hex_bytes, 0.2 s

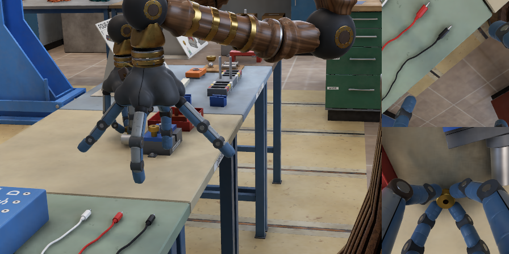R -198 523 1763, 0 100 0, -96 0 -29, 23, tips 0 -21 178, 22 0 178, 0 21 178, -21 0 179. L -85 404 1152, 0 100 0, 24 0 97, 162, tips 0 91 179, 144 0 160, 0 -91 179, -146 0 158. Base. Camera 1352, -1 29 96, 100 4 0

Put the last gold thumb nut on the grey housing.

7FE801760800800800F5680080D8088008008008008008008008008008008008008008008002BB800800800800800800800800800800800800800800800
